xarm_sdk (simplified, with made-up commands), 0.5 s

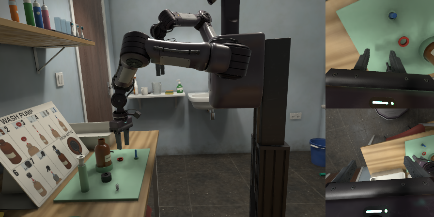R 382 -186 362, 0 0 -100, 0 100 0, 110. L 526 61 58, 0 0 -100, 28 96 0, 45. Base. Camera 165 951 415, 18 -96 -21, -98 -18 -5
right.set_servo_cartesian([382.4, -186.4, 362.0, -180.0, -0.1, -180.0])
right.set_gripper_position(850)
left.set_servo_cartesian([525.8, 61.2, 58.4, 179.8, -0.2, 163.7])
left.set_gripper_position(348)
base.move(0.0, 0.0, 0.0)

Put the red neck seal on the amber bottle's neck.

right.set_servo_cartesian([381.9, -186.7, 362.5, -180.0, -0.1, -180.0])
left.set_servo_cartesian([524.2, 81.0, 59.1, 179.8, -0.4, 143.3])
base.move(0.0, -0.1, 0.0)
